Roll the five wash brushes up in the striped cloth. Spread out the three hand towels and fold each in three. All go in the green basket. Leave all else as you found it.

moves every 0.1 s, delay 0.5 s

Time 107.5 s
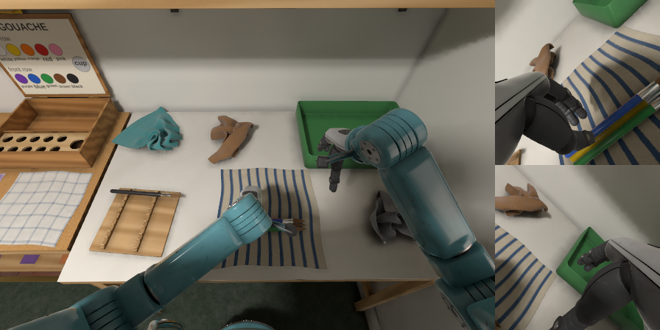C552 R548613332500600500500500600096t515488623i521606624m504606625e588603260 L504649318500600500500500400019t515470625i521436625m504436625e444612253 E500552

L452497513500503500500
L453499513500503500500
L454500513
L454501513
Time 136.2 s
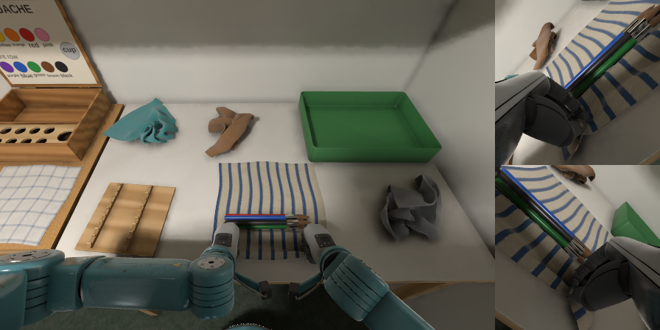C552 R537648294500600505499495600000t515544622i521555625m504552624e592609218 L491648294500600505501505400000t514451620i522446624m504448623e417601265 E500552

Lm500504498
Lt503486494m500504498
Li498514494
R500497502497500500500 L500498501497500500500t503486493
R500494504494500500500 L500494503493500500500t504485493i498515493m500505498
R500492506492500500500 L500492504491500500500
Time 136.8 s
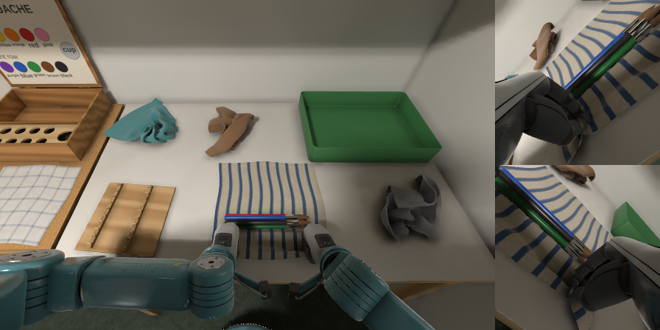C552 R537648294500600505499495600000t515544622i521555625m504552624e592609218 L491648294500600505501505400000t514451620i522447624m505448623e417601265 E500552

R500492506491500500500i499484493 L500492504491500500500t504485493i499516493
R500492506491500500500 L500492505492500500500
R500492506491500500500 L500492505492500500500
R500492507492500500500 L500493505491500500500
R500493507492500500500 L500493506491500500500m501504498
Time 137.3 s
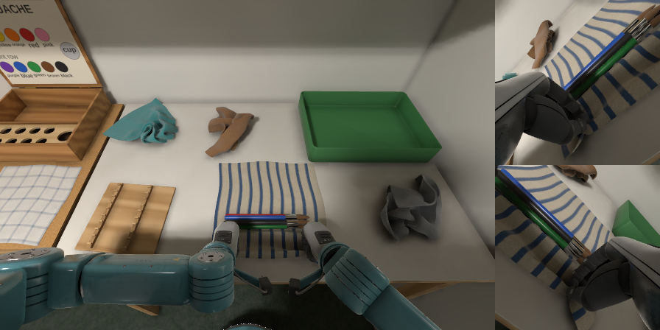C552 R537647294500600501499499600000t515544622i521555625m504552624e592609221 L491647295500600500501500400000t514451621i521446625m504449623e417600266 E500552

R500493507491500499500 L500492507492500500500
R500492508491500500500 L500492508492500500500
R500492508492500500500 L500493509492500500500t503486493
R500493508492500500500 L500493509492500500500
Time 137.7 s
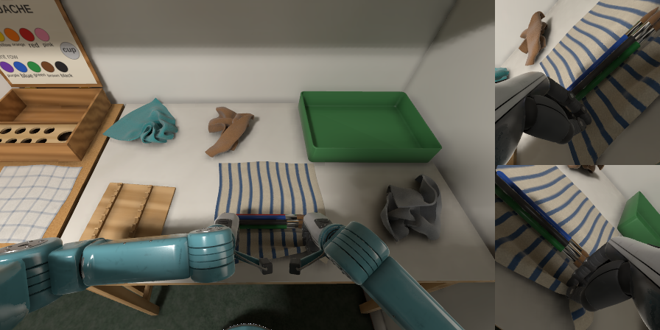C552 R537644296500599488499512599000t514544622i519555625m504552624e589611229 L491644296500599488501488401000t514450621i524450624m504450623e418598269 E500552

R500495509492500500500 L500494509492500500500t502492496i496508496m500503499
R500496509492500500500 L500496509492500500500t501500499i497503499m499500500
R500497509491500499500 L500497509492500500500t500508502i498499501m499497502e504493510
R500497509491500499500 L500497510491500500500i500500501
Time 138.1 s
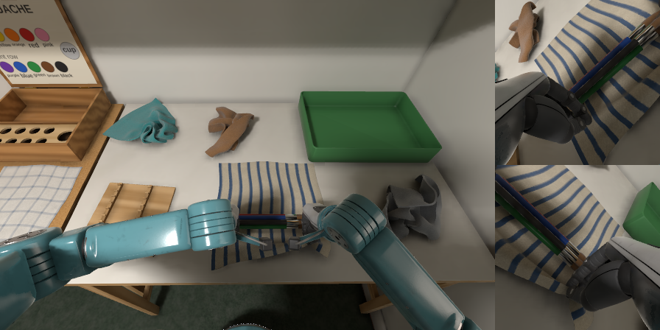C552 R537640299500597475499525597000t514544622i519555625m504552624e585611237 L491640298500597475501475403000t515450621i524450624m505450623e419596272 E500552

R500497510491500500500 L500498510490500500500
R500498511491500500500 L500498510491500500500
R500499511491500500500 L500498510491500500500t500503501m500499500
R500499511491500500500 L500498511491500500500t501499500i499502499m500501500
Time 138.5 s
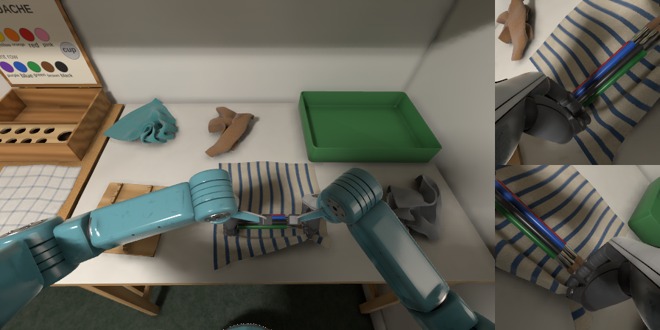C552 R537638302500594465499535594000t514544622i519555625m504552624e581611245 L491638301500594465500465406000t514450621i523448624m505449624e421594275 E500552

R500499511491500500500e498489522 L500500512491500500500t502489495i499508496m500504497
R500499511491500500500e504486523 L500500511491500500500t503480490i498514493m501507496
R501500507e504490515 L500500507t502486494i499509496m501504498
R500500503498500500500 Lt501496499i499503499m500501500
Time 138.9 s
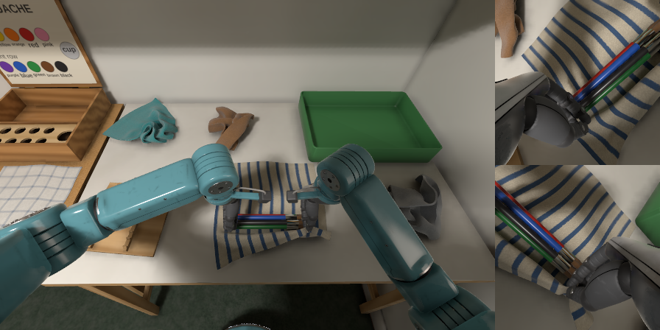C552 R537636306501587451499549587000t515545622i519555625m504552624e577609254 L491636305500587451501451413000t514456622i523447626m504447625e424591279 E500552

L500499500500499499500t500505502i499497501m500498501
Lt500505501
L500500500500500500500
hold
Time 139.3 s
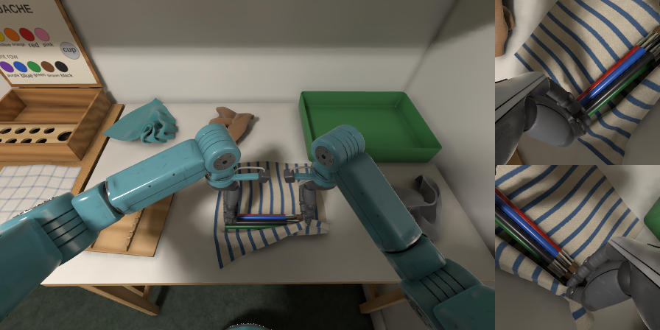C552 R537636309501581441499559581000t515545622i519555625m504552624e576605263 L491636309500581441500441419000t514455621i522449625m504448624e428589283 E500552

Lt501494499i499504499m500503499
Lt501507502i500499501m500501500
Lt501504502i500501501m500503500
Lt501502502
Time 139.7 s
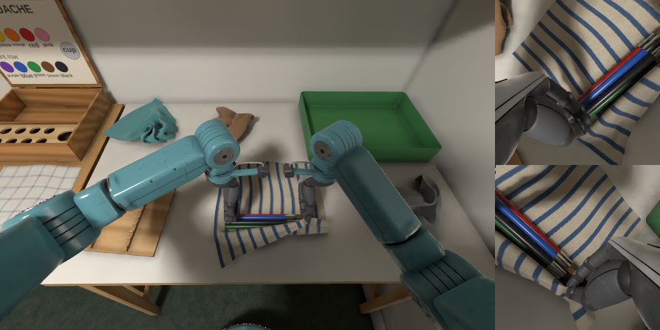C552 R537636311501579438499562579000t515545622i519555625m504552624e577604264 L491636310501579438501438421000t513456622i523447625m504447625e428589283 E500552

Lt500503501i499500500m500497500
L500500496504500500500t500504500i499492500m500494500
L501500491509499501500t501500500i499494500m500498500
L502500487512498501500t501503500i499494499m500495500
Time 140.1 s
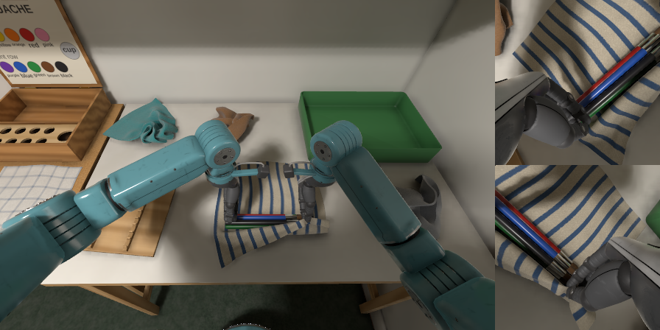C552 R537636311501579438499562579000t515545622i519555625m504552624e577604264 L491636310500579438501438421000t514459623i522447626m504447625e428589283 E500552

L502500487513498501500t501501500i500499499m500498500
L502500488513498500500t500507500i500495499m500493500
L501501488513498500500t500502500i500499500m500498500
L501502489513498501500t500506500i500494500m500494500
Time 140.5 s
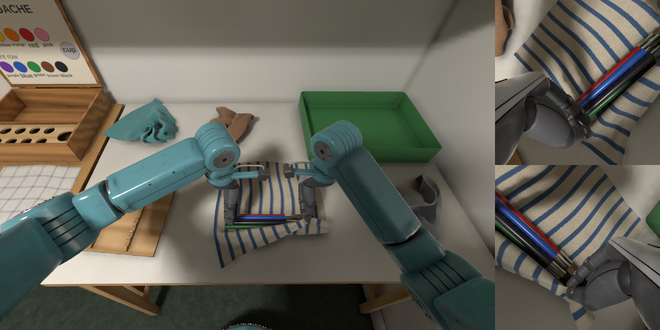C552 R537636311501579438499562579000t515545622i519555625m504552624e577604264 L491636309500581442501442419003t514463624i521445627m504445625e427589282 E500552

L502502489513498501500t500502500i500498500m500498500
L502502490513498501500t500507500i500493500m500493500
L501502491512498501500t500502500i500498500m500498500
L501503492511498501500t500506500i500494500m500494500
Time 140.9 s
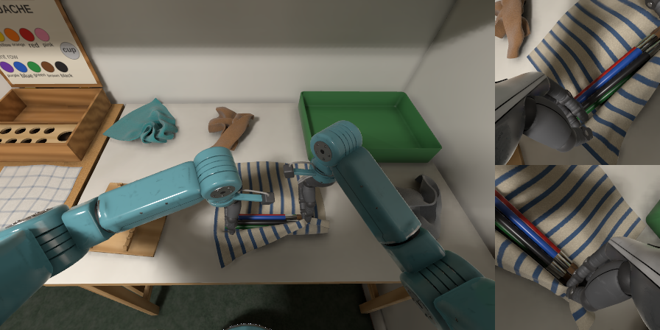C552 R537636311501579438499562579000t515545622i519555625m504552624e577604264 L492636305501591459504459409011t515466624i521440625m504440625e424592279 E500552

L502505493509498500500t500501500i500499500m500499500
L502507493507498500500t500507500i500494500m500494500
L502508493506498501500t500502500i500499500m500499500e502503497
L502509494506498501500t501506500i500494500m500494500
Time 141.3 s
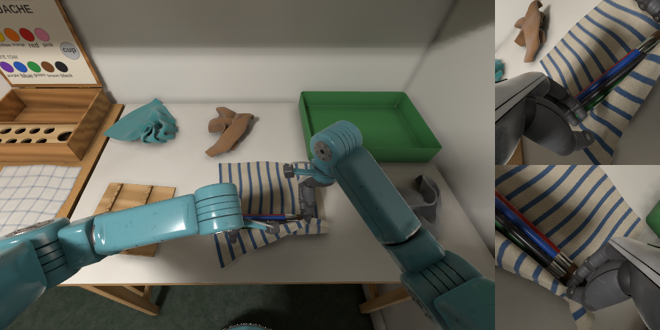C552 R537636311501579438499562579000t515545622i519555625m504552624e577604264 L493637301501597477507477403021t515471624i521435625m504435625e422595275 E500552

L501509495506498501500t501501500i500498500m500499500
L501509495507498501500t500505500i500495500m500495500
L501508496507498501500
L501507498505498501500
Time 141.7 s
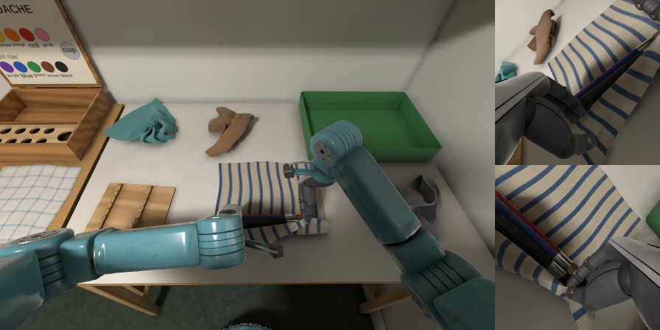C552 R537636311501579438499562579000t515545622i519555625m504552624e577604264 L493639298501599490510490401030t515476624i521431625m504430625e422598272 E500552

L500506500502499500500
L500506500
L499505500
L500505500
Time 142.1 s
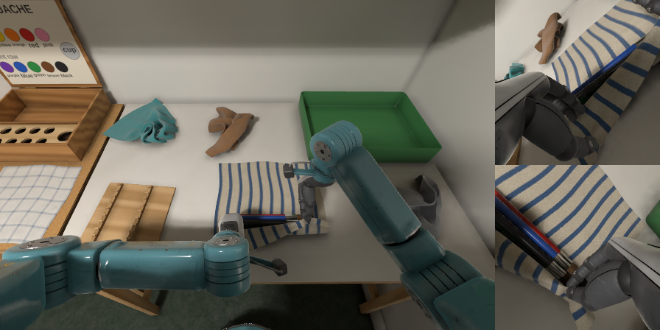C552 R537636311501579438499562579000t515545622i519555625m504552624e577604264 L494643296500600500514500401038t515480624i521426625m504426625e424599270 E500552

L500504500
L500504500
L500504500
L500504500
